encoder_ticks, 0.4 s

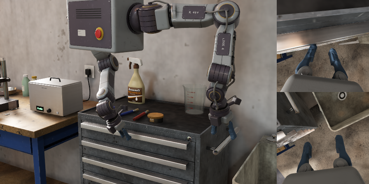R joints 103 58 -37 108 -45 16 109, 159 -468 188, 34 0 -94, 1 -100 0, 64. L joints 37 -4 33 86 -5 82 132, 116 10 71, 55 -12 -82, -20 -98 1, 33. Torso joints 779. Base. Camera -891 -1062 603, 70 68 -22, 70 -71 0
3222,2711,1628,3274,1535,2233,3283,64,2466,1999,2427,3028,1989,2985,3555,33,779,0,0,2048

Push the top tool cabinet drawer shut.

3222,2712,1627,3273,1535,2232,3283,64,2461,1986,2426,3076,1989,3051,3548,72,780,0,0,2048
